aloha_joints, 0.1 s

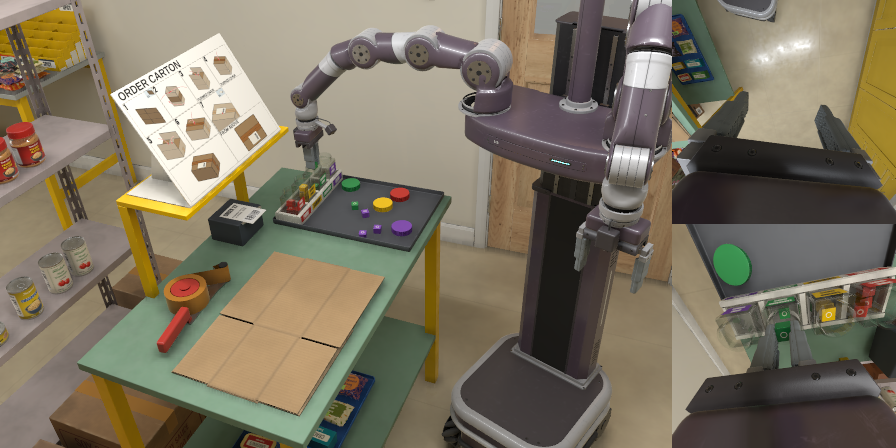R joints 75 80 3 50 0 47 -3, 199 -708 118, -1 1 -100, 95 32 0, 20. L joints 19 16 28 103 0 33 -19, 399 302 304, 0 0 -100, 0 100 0, 94. Torso joints 870. Base. Camera 1380 639 1080, -57 -61 -56, -69 72 -8
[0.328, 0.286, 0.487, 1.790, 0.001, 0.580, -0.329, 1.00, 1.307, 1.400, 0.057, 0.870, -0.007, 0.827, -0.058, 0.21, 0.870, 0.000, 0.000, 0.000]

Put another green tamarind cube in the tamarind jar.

[0.328, 0.286, 0.487, 1.790, 0.001, 0.580, -0.329, 1.00, 1.306, 1.397, 0.060, 0.875, -0.007, 0.819, -0.058, 0.00, 0.870, 0.000, 0.000, 0.000]
